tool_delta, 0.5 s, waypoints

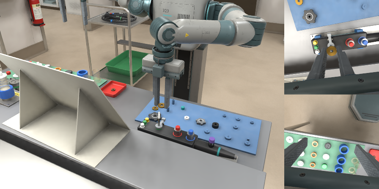R -365 390 1414, 0 100 0, 89 0 -45, 128. L 63 502 771, 0 100 1, 88 0 -47, 27. Base. Camera 1520, -1 52 86, 100 1 0

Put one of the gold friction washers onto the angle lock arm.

R501501499500500500500 L489496524500498500474 B500500500
